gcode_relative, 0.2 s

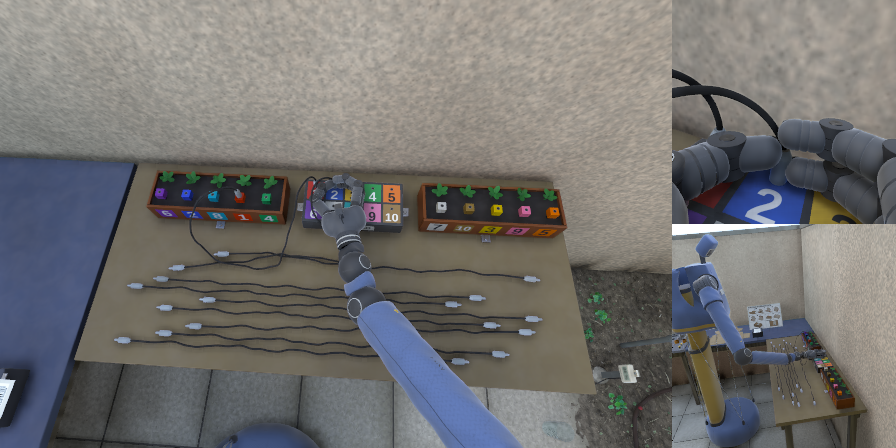R 929 -253 77, 97 21 -12, 22 -97 12, 0, tips 0 -13 159, 15 5 157, -15 12 160. Base. Camera 423 -278 927, 40 2 -91, 2 -100 -1

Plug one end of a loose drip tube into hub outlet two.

G91 G1 X0.1 Y0.5 Z3.8 A0.0 B0.0 C0.0 S15.0
M100 (thumb) 0.0 -16.7 7.0
M100 (index) 0.0 15.9 4.3
M100 (middle) 0.0 16.9 4.4
